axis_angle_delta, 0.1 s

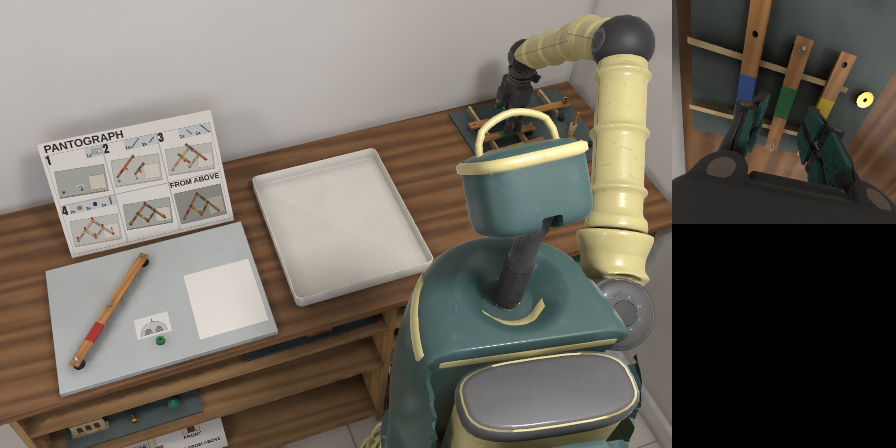R 878 -349 84, 1 0 -100, -99 -17 0, 48. Base. Camera -544 388 1497, 62 -11 -78, -16 -99 1

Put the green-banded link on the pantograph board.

position: 0.1 0.0 -0.8; rotation: 0.00 -0.08 1.00 0.2
base: 0.0 0.0 0.0
